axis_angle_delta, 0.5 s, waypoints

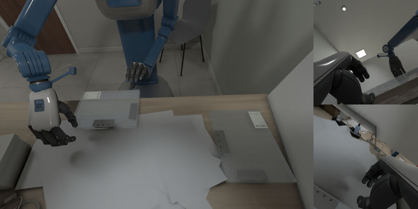R 767 -192 827, -8 8 -99, 100 4 -8, 39, tips 21 36 176, 30 97 178, 6 97 177, -18 98 173, -39 101 155. L 429 -1 768, 97 -21 -8, -9 -4 -99, 46, tips 21 -33 176, 30 -100 178, 6 -100 178, -18 -101 173, -39 -104 155. Camera 1087 177 1358, -64 -4 -77, 0 100 -5

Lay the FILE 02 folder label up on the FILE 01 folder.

right position: 0.0 -0.1 -1.9; rotation: -0.73 0.04 0.68 5.7; gripper: 4.0; thumb: 0.0 0.0 0.0; index: 0.0 0.0 0.0; middle: 0.0 0.0 0.0; ring: 0.0 0.0 0.0; little: 0.0 0.0 0.0
left position: 1.9 -4.9 -1.0; rotation: 0.72 -0.21 0.66 4.4; gripper: 4.6; thumb: 0.0 0.0 0.0; index: 0.0 0.0 0.0; little: 0.0 0.0 0.0
